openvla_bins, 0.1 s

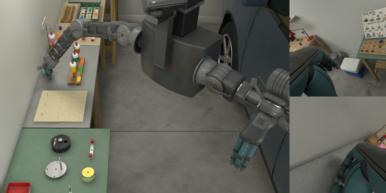R -623 -126 2246, -3 76 65, -48 -58 66, 11, tips 18 28 106, 18 66 108, 7 43 74, -10 40 66. L 291 158 1009, -3 76 65, 66 -47 59, 96, tips 15 12 123, 21 -106 124, 4 -106 125, -13 -107 122. Base. Camera 1389, 4 -76 -65

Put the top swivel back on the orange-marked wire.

128 129 129 129 129 130 30 128 128 128 128 128 128 128 128 128 128 128 128 128 128 128 128 128 128 255 128 128 128 128 128 128 128 128 128 128 128 128 128 128 128
